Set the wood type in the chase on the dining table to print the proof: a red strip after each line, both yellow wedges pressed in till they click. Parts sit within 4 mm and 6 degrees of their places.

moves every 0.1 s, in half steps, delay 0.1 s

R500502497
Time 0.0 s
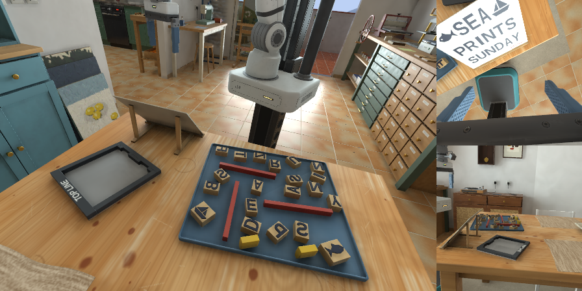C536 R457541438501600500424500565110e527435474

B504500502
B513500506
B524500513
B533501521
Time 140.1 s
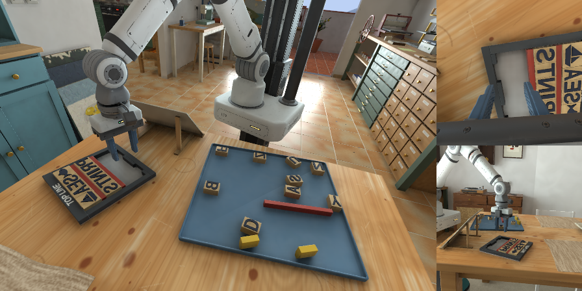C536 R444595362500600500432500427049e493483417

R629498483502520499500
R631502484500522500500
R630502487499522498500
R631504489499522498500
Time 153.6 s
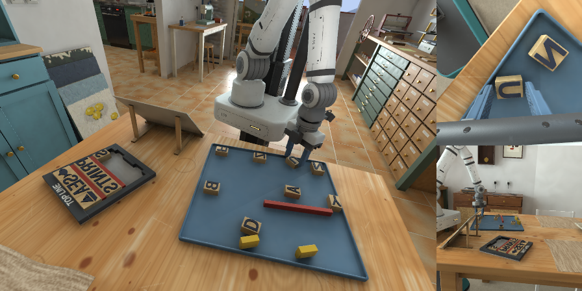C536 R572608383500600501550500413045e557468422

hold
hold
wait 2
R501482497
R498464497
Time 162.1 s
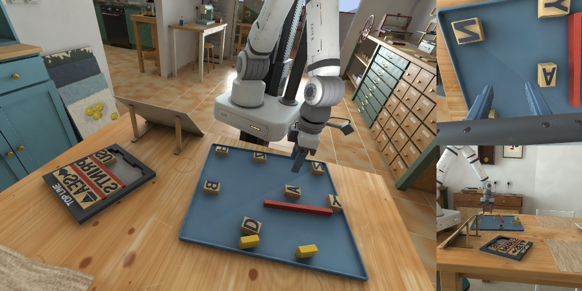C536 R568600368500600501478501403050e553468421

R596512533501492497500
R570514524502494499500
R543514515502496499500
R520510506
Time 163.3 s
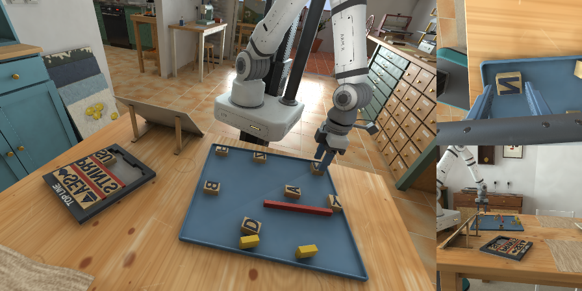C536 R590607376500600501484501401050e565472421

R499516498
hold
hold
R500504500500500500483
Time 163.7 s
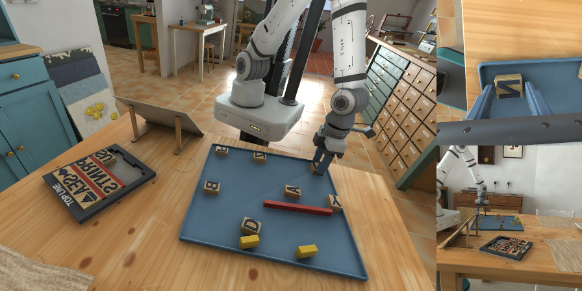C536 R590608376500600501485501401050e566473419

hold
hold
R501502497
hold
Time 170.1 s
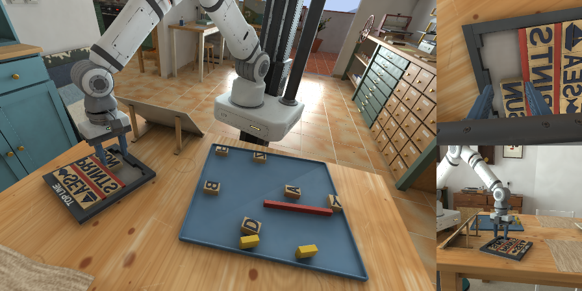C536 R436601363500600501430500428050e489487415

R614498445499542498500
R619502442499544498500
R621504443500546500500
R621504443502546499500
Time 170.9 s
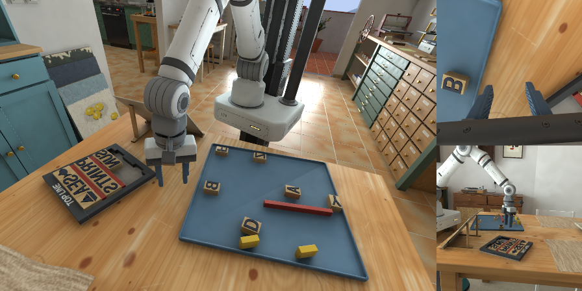C536 R481600342500600501402500480050e511483405

R619504442500546500500
R619506442501546497500
R616508444499544498500
R608510449499540498500
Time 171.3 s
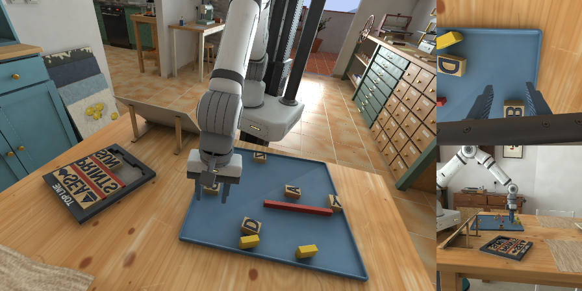C536 R505601330500600501401500512050e523485399

R593512456499536498500
R565516467499526498500
R541516478500516500500
R520510490
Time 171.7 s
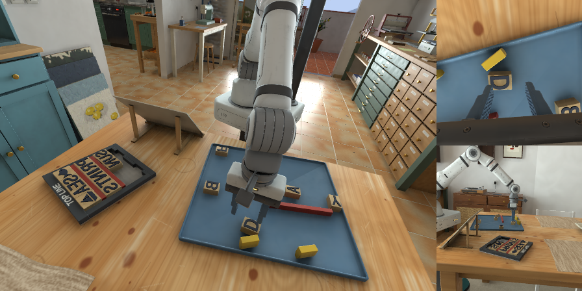C536 R524602321500600501407500537050e532489394

hold
hold
hold
hold
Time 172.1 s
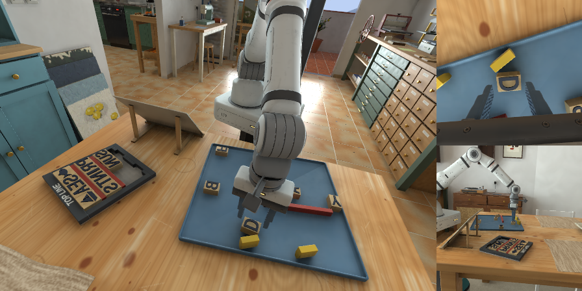C536 R527603320500600501408500539050e533490393

hold
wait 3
R499514498
R499526498
R499530498
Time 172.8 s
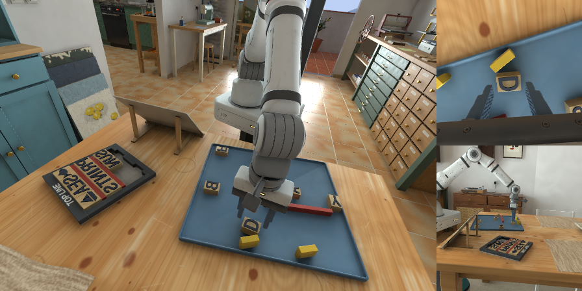C536 R527604320500600500408500539050e533490393

R501524497
R501516497
R501510497
hold
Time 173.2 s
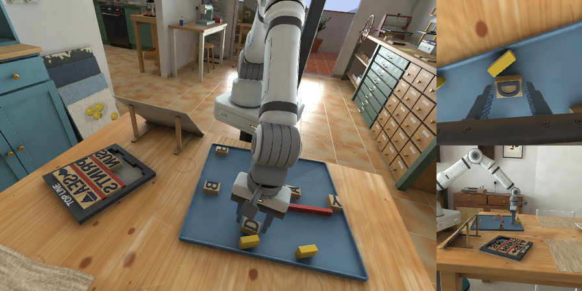C536 R527608320500600501408500539050e533492391

R499504498500500500483
hold
hold
hold
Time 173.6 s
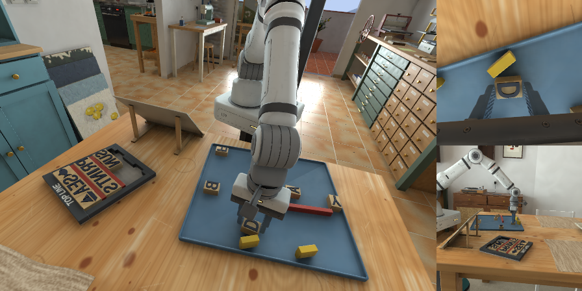C536 R527608320500600500408500539042e533492391

hold
hold
R500484500
R497464499502502499490
R488456503500506500500
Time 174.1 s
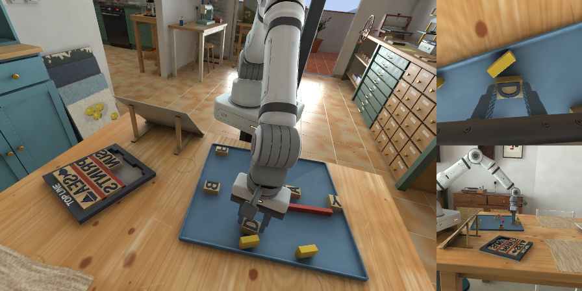C536 R527607320500600501408500539041e533492391

R475464509500514500500
R451472520500528500500
R427480531502542499500
R405488540502554499500
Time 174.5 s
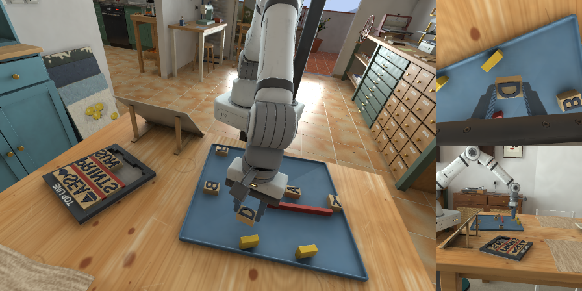C536 R522599322500600500413500549041e531487396

R393496545500560500500
R390500547501562502500
R388502549501564502500
R388502549501564502500
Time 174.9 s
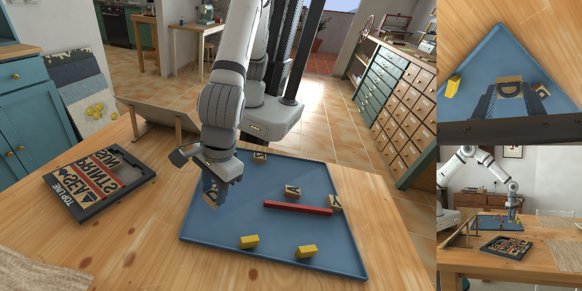C536 R501597332501600500440500580041e521483402

R388504549501564502500
R390504547501562502500
R390504547501562502500
R388504549500562500500
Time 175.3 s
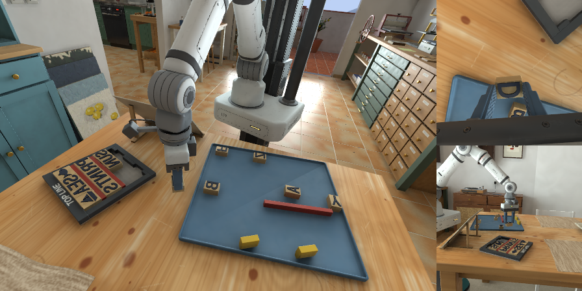C536 R478597342500600501482499598041e510482407

R387504547500564500500
R387506547501564502500
R392508546501562502500
R400514544501556502500
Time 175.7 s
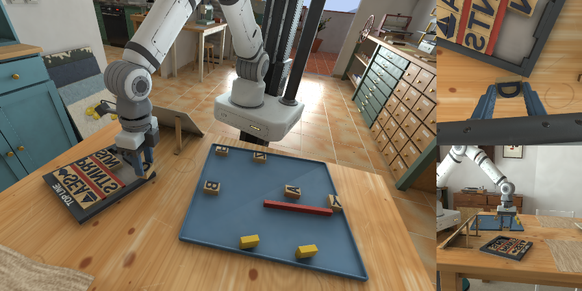C536 R452597354500600501533499595041e496484413

R414520537501548502500
R440522525501534502500
R462520515500522500500
R483512506500510500500
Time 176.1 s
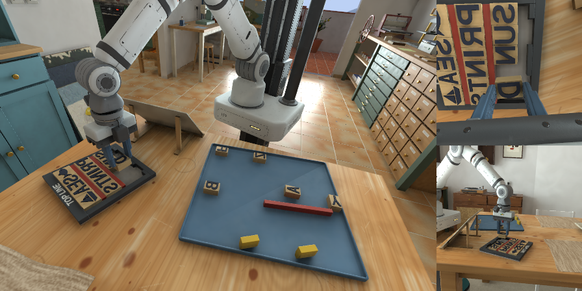C536 R436600361500600501560499580041e488488414

hold
R501504497
hold
hold
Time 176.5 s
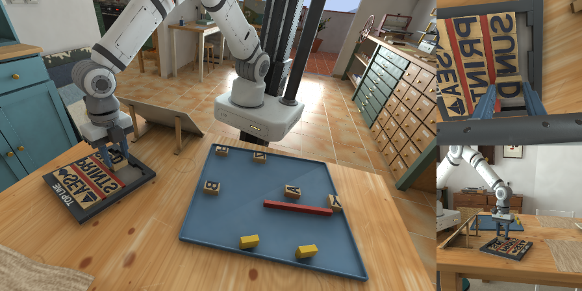C536 R435601362500600501562499578041e487489414

hold
hold
hold
R501502497
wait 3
R500518500
R500532500
R499538498
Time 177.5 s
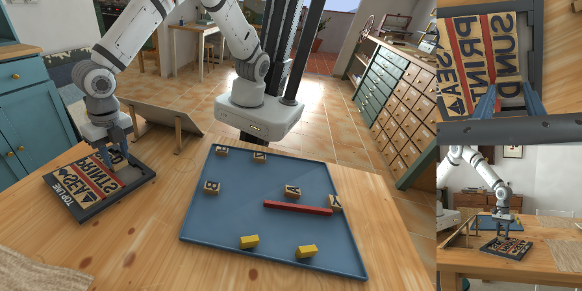C536 R435602362500600501562499579041e487489414

R498532497
R494522499
R492514498
R492506495
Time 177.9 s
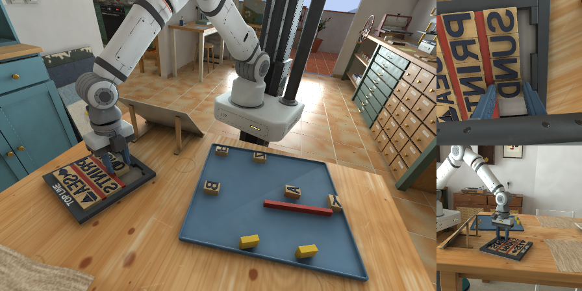C536 R434608362501600501562499579041e485493412

hold
hold
R500502500
R500502500500500500510
R500502500500500500503
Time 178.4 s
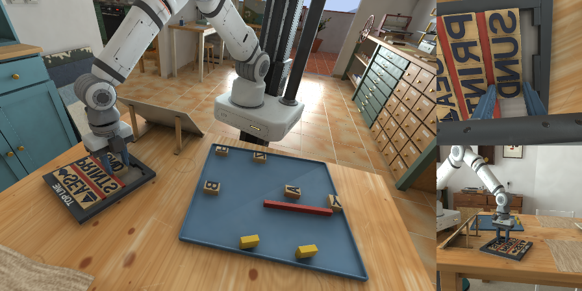C536 R434608362501600501562499578041e485493412

R500502500
R501492497
R499484496
R501482497
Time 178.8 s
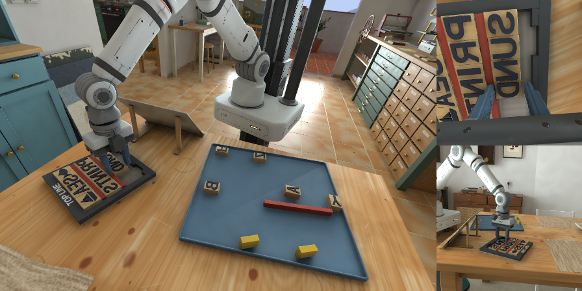C536 R434608362501600501562499578044e485492413

R502486499500500500506
R512488497500496500500
R528484496500488500500
R555484493501474502500
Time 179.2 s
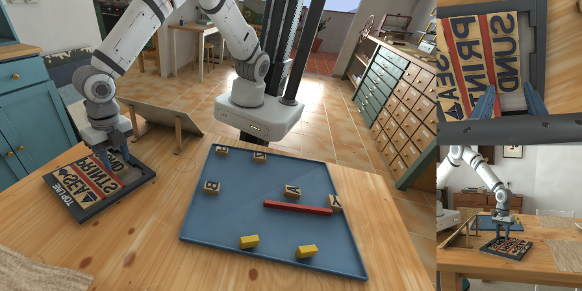C536 R435604362501600501561499579047e487490414

R580488491500464500500
R604494487500454500500
R616498487500448500500
R622502485502444499500
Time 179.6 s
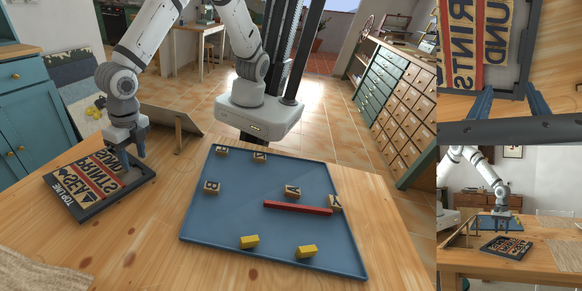C536 R450600360500600500541500591050e496483414

R623504487502444499500
R623504487501446497500
R623502487499446498500
R622502485499446498500
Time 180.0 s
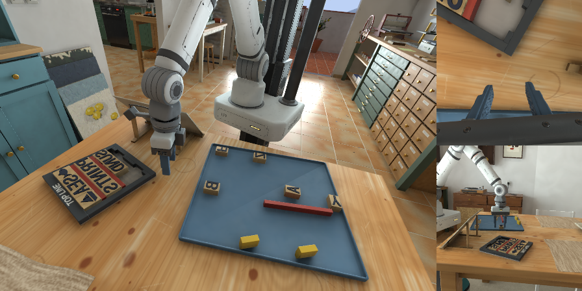C536 R476600358500600501502499600050e509477414

R622504485500444500500
R622504485502444499500
R623504487502446499500
R623504487501446497500
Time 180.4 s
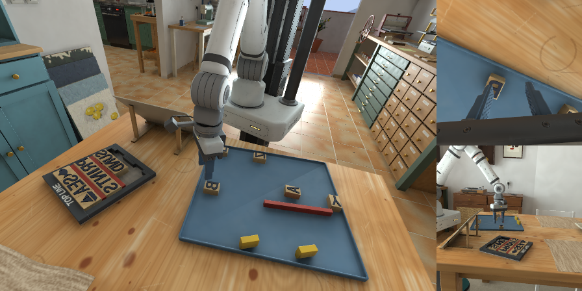C536 R504600355500600501458499591050e524473413

R623502484499444498500
R622502485499444498500
R623504487501446497500
R623506487502446499500
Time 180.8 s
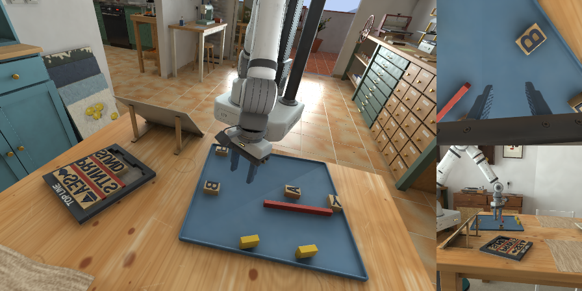C536 R526600353500600500429500571050e533473413

R620508486500446500500
R611510487499450498500
R593512489501458497500
R567514490501470497500
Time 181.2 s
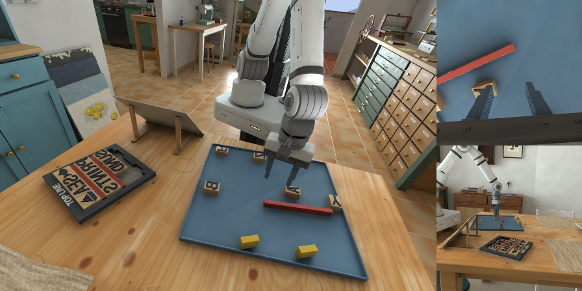C536 R553601350500600500407500536050e547474410

R542514494500482500500
R519510497500492500500
hold
hold
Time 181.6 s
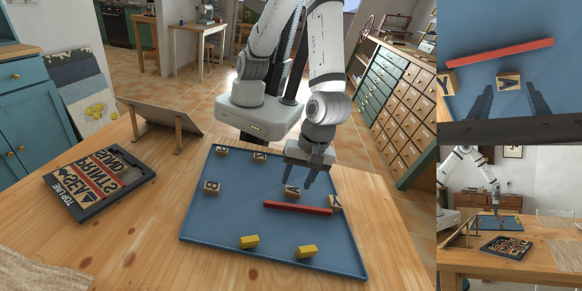C536 R561603349500600501403500525050e550476409

hold
R501516497
R501526497
R501530497
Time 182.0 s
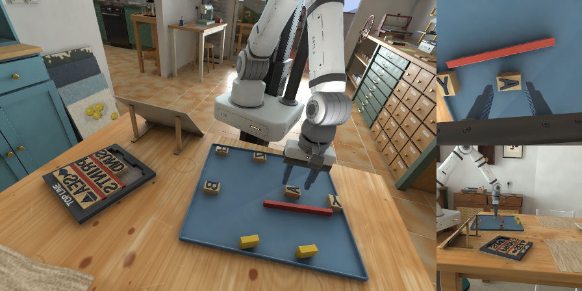C536 R561604349500600501403500525050e550476408

R499524498
R499516498
R499510498
hold
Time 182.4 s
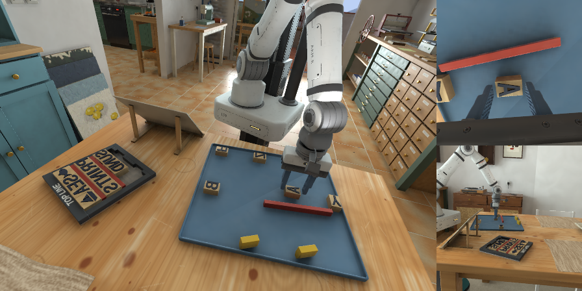C536 R561608349500600501403500525050e551478406

hold
R501502497500498500483
hold
hold
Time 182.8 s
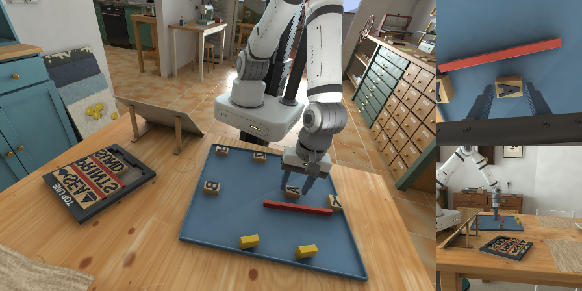C536 R561608349500600501403500524049e551478406

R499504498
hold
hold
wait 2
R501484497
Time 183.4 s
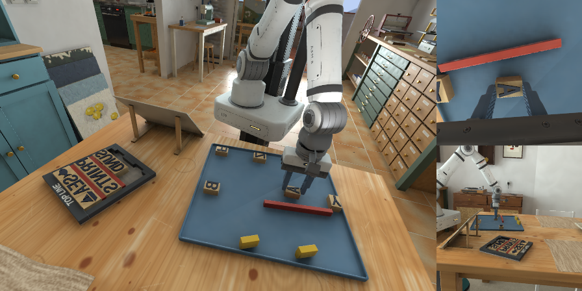C536 R561608349500600501403500524041e551478406

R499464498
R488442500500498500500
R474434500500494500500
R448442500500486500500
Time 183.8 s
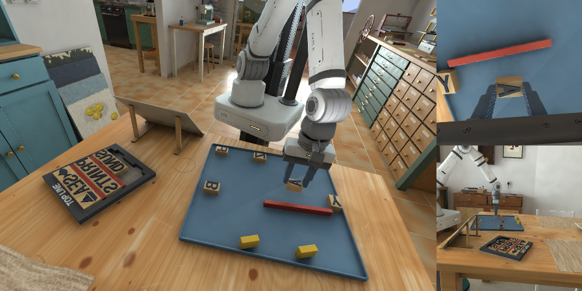C536 R559599349500600500403500523041e550475410

R423458502500478500500
R401476505502474499500
R389488505500470500500
R383498504501468502500
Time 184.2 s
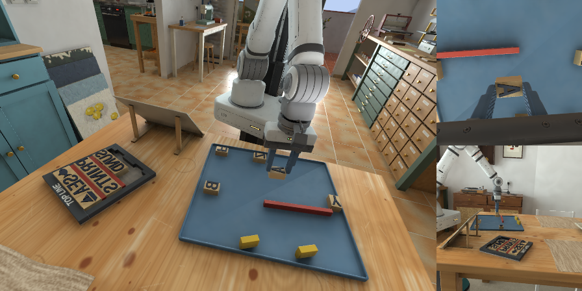C536 R540591350501600500400501504041e539469418

R383502504501468502500
R383504504501470502500
R382504505499470503500
R382504505499468503500
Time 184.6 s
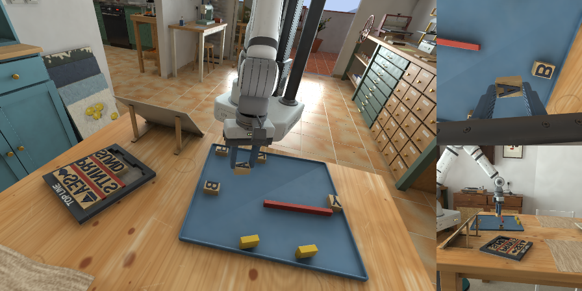C536 R519590352501600501401501485041e532469418

R383504504501468502500
R383504504500468500500
R385504506500468500500
R385504506501468502500
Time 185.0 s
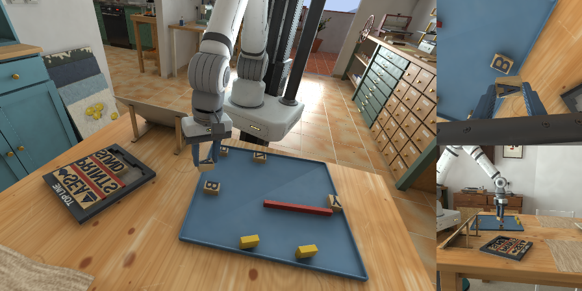C536 R495590353501600500407501463041e521471418

R383504504501468502500
R383504504501468502500
R385504506498468501500
R385508506498468501500
